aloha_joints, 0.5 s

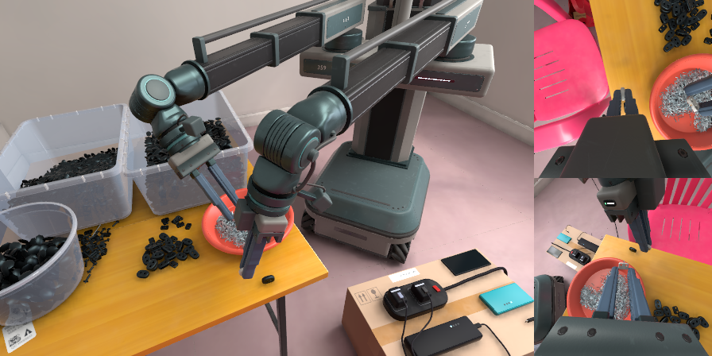R joints 6 208 209 41 -89 107, 884 -100 725, 8 65 -75, 93 -32 -18, 16. L joints -10 225 238 11 -75 -37, 953 -33 678, 22 -22 -95, -71 -71 0, 6. Torso joints 417. Camera 1203 170 1102, -68 -42 -60, -48 87 -6
[-0.175, 0.225, 0.238, 0.190, -1.312, -0.638, 0.08, 0.105, 0.208, 0.209, 0.718, -1.554, 1.860, 0.20, 0.417]

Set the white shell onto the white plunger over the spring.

[-0.169, 0.224, 0.236, 0.207, -1.313, -0.629, 0.01, 0.104, 0.207, 0.209, 0.717, -1.553, 1.860, 0.00, 0.420]
